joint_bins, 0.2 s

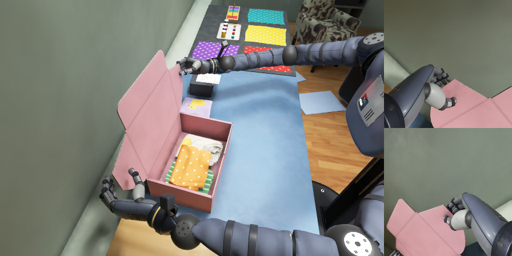R joints 56 35 -56 75 31 1 114, 750 -116 1050, 37 93 2, 92 -37 13, 0, tips 16 46 122, 20 62 123, 3 53 128, -12 54 122, -28 83 110. L joints 79 50 -89 53 13 16 163, 797 366 1051, 56 -82 -8, -82 -57 6, 43, tips 15 -18 125, 21 -76 125, 4 -76 125, -13 -77 122, -28 -79 109. Torso joints 653. Base. Camera 551 648 1588, 14 -66 -73, -98 -19 -1

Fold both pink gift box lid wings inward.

128 128 129 128 128 128 128 0 128 128 128 128 128 128 128 128 128 128 127 127 128 128 128 128 128 128 128 128 128 128 90 128 126 128 128 130 128 128 130 128 128 130 128 128 130 128 128 128 128 128
